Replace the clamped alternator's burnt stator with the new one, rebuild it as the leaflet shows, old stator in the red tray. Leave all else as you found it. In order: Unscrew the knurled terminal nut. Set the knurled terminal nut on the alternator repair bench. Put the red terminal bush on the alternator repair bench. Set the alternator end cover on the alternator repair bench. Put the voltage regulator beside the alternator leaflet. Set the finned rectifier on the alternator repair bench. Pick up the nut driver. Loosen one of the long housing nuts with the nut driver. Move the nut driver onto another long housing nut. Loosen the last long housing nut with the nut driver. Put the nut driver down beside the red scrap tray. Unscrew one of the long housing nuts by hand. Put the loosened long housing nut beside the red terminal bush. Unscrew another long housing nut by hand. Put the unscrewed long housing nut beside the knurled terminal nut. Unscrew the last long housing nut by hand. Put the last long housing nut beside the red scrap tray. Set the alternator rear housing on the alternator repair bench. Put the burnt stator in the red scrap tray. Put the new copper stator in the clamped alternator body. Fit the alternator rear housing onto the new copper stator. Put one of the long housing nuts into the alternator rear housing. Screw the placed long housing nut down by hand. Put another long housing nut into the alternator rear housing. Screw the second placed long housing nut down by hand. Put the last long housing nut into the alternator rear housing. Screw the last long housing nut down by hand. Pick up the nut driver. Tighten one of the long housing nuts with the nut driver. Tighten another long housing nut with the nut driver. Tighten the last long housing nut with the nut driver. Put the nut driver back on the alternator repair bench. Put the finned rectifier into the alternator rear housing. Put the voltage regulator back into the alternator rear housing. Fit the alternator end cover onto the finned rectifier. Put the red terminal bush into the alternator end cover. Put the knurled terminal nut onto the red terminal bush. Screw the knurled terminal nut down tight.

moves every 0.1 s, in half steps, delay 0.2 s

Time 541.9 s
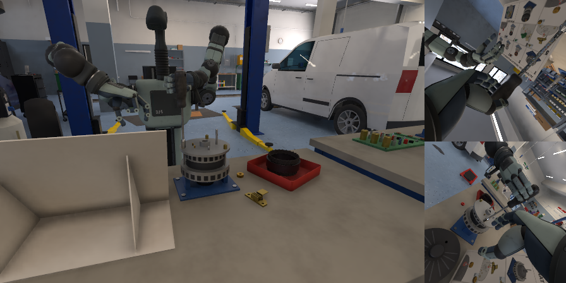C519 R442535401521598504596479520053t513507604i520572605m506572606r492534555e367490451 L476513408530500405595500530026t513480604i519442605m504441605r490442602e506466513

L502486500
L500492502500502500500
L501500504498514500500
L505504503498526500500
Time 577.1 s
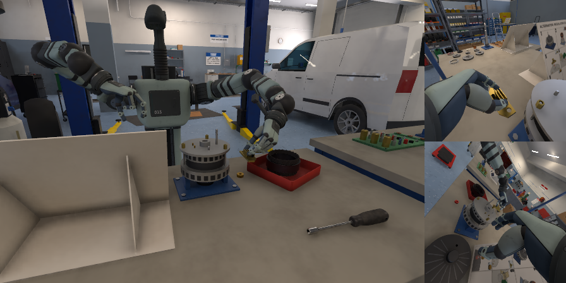C519 R437535414522598498597478489053t513507604i520572605m506572606r492534555e347488461 L524553396430571496493499600014t512479605i513442605m505462553r491464547e542510494

L461424520500540500500
L456442523500540500500t503483495
L448460527500540500500
L439488533500538500500
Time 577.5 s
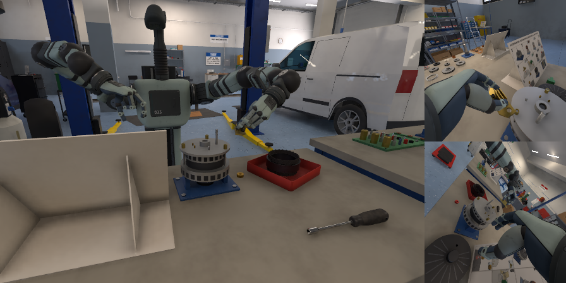C519 R437535414522598498597478489053t513507604i520572605m506572606r492534555e347488461 L518538399431571513518500598014t512479605i513442605m505462553r491464547e536507489

L434512536500536500500
L443520532500528500500
L460518525500520502500
L480510514500510502500
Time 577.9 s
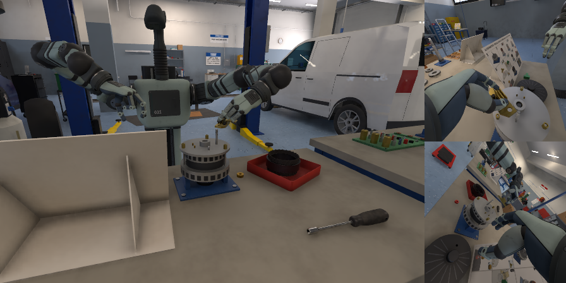C519 R437535414522598498597478489053t513507604i520572605m506572606r492534555e347488461 L505535406438571533547500588014t513479605i513442605m505462553r491464547e532507486

hold
hold
hold
L493504506497502495500
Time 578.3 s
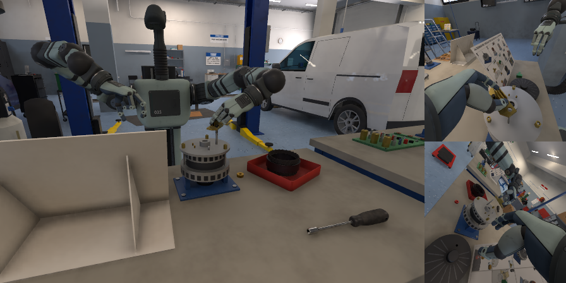C519 R437535414522598498597478489053t513507604i520572605m506572606r492534555e347488461 L501537408439570537552500585014t513479605i513442605m505462553r491464547e532507485

L487510507494506491500
L484512509491508487500
L486512509491508487500
L489514508494506493500
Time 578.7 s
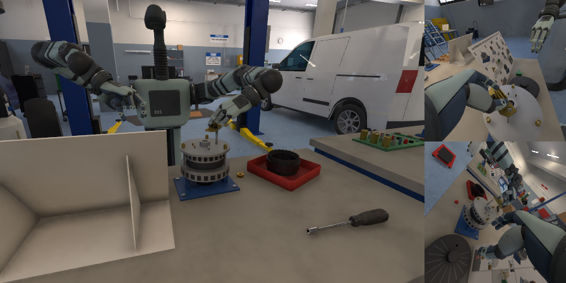C519 R437535414522598498597478489053t513507604i520572605m506572606r492534555e347488461 L500538409443574537555500584014t513479605i513442605m505462553r491464547e532506486

L495516505497504496500
L499518504
L498518502
L501514504t498485496
